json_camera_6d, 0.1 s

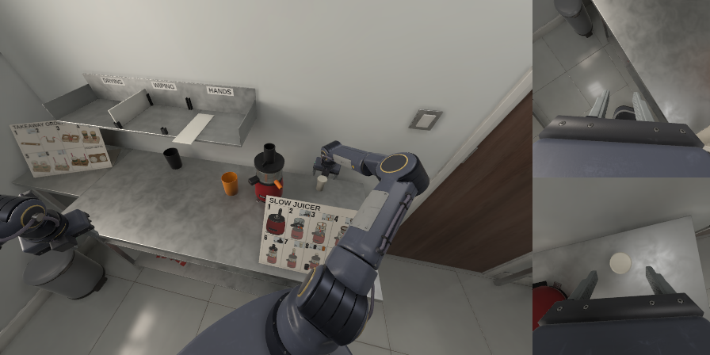R 291 -15 969, 13 40 91, 94 25 -24, 88. L -511 174 541, -20 48 85, 77 -46 44, 42. Base. Head -29 46. Camera 1602, 0 -69 -72
{"right": {"position": [0.291, -0.015, 0.969], "rotation": [0.325, -0.882, 0.342, 0.937, 0.251, -0.244], "gripper": 0.088}, "left": {"position": [-0.511, 0.174, 0.541], "rotation": [-0.608, -0.745, 0.275, 0.768, -0.462, 0.443], "gripper": 0.042}, "base": [0.000, 0.000, 0.000], "head": [-0.499, 0.801]}

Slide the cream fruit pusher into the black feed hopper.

{"right": {"position": [0.294, -0.010, 0.974], "rotation": [0.321, -0.885, 0.337, 0.938, 0.247, -0.243], "gripper": 0.088}, "left": {"position": [-0.512, 0.174, 0.541], "rotation": [-0.608, -0.745, 0.275, 0.768, -0.463, 0.443], "gripper": 0.042}, "base": [0.000, 0.000, 0.000], "head": [-0.498, 0.801]}
